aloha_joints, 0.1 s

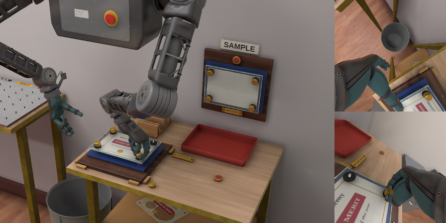R joints -38 2 -49 96 -45 -103 153, 31 -81 73, -1 0 -100, -16 -99 0, 14, tips 15 33 124, 23 63 125, 6 61 124, -10 43 56. L joints -58 44 -7 115 50 -42 97, 88 240 94, 0 -87 -50, 0 -50 87, 96, tips 15 12 123, 24 -106 124, 6 -106 125, -10 -41 66. Torso joints 611. Base. Camera -1231 -764 1025, 80 36 -47, 42 -91 1
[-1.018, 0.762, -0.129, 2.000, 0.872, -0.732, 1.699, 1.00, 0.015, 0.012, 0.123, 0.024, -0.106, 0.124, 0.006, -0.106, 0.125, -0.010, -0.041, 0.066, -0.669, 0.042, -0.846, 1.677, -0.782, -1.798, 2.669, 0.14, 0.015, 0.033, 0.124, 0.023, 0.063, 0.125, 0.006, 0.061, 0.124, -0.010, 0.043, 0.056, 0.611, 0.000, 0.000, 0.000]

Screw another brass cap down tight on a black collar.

[-1.017, 0.762, -0.129, 1.999, 0.873, -0.733, 1.699, 1.00, 0.015, 0.012, 0.123, 0.024, -0.106, 0.125, 0.006, -0.106, 0.125, -0.010, -0.040, 0.065, -0.669, 0.043, -0.846, 1.683, -0.782, -1.797, 2.668, 0.00, 0.018, 0.047, 0.118, 0.022, 0.054, 0.122, 0.006, 0.055, 0.122, -0.010, 0.042, 0.056, 0.611, 0.000, 0.000, 0.000]
